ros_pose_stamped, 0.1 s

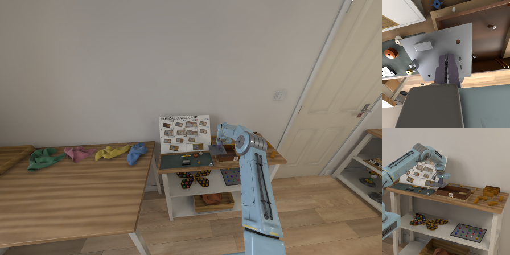R 768 -111 894, 22 0 -98, 1 -100 0, 4. Base. Camera 30 176 1535, 85 -8 -52, -10 -100 0
pose: {position: {x: 0.7678, y: -0.1108, z: 0.8938}, orientation: {x: -0.994, y: -0.004, z: -0.108, w: 0.000}}
gripper: {position: 0.0036}
base: {forward: 0.0000, left: 0.0000, turn_left: 0.000}

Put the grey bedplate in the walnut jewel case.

pose: {position: {x: 0.7702, y: -0.1663, z: 0.8959}, orientation: {x: -0.994, y: -0.003, z: -0.109, w: 0.000}}
gripper: {position: 0.0000}
base: {forward: 0.0000, left: -0.0003, turn_left: 0.000}
